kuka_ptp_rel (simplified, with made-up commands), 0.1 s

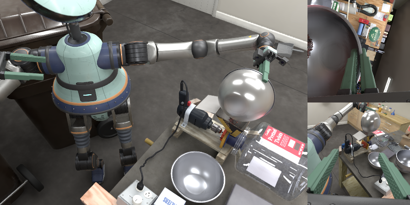R joints 75 33 -11 114 -57 85 -5, 291 -77 536, -8 96 -28, 99 10 7, 80. L joints 131 103 -89 57 -40 83 50, 353 645 455, 90 -43 -4, 20 32 93, 5. Torso joints 370. Camera 902 191 1031, -65 9 -75, 13 99 1

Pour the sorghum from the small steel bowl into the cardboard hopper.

L: PTP_REL {A1 0.32, A2 -0.03, A3 -0.98, A4 -1.57, A5 1.79, A6 0.64, A7 -1.03}
L: GRIP(0.2)
